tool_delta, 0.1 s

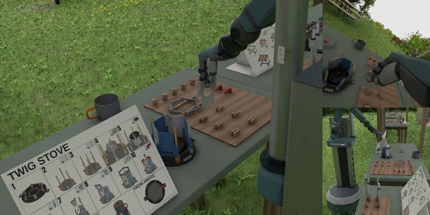R 87 506 1038, -15 99 7, -46 -13 88, 0, tips 15 40 124, 21 52 126, 4 53 124. Base. Camera 737, -5 49 87, 100 10 0

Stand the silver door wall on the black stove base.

R505499501500500499500t501511496i499492497m500497499 B500500500
